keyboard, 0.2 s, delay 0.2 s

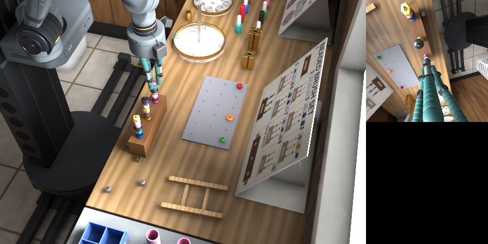R -109 967 922, 3 100 0, -99 3 -12, 16. Base. Camera 1122, -2 78 62, 100 2 0

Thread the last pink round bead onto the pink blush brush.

> z15
